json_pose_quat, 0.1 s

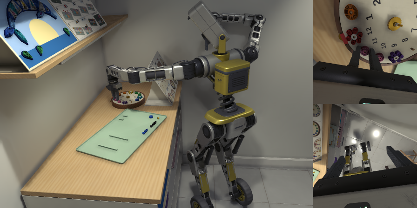R 359 -184 301, 0 0 -100, 0 -100 0, 110. L 476 543 43, 0 0 -100, -90 -43 0, 23. Base. Camera -1227 981 823, 82 -36 -44, -43 -90 -7
{"right": {"position": [0.359, -0.184, 0.301], "rotation": [0.000, -1.000, 0.000, 0.000], "gripper": 0.110}, "left": {"position": [0.476, 0.543, 0.043], "rotation": [0.001, 0.846, -0.533, -0.001], "gripper": 0.023}, "base": [0.000, 0.000, 0.000]}

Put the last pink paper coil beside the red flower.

{"right": {"position": [0.359, -0.185, 0.302]}, "left": {"gripper": 0.020}}
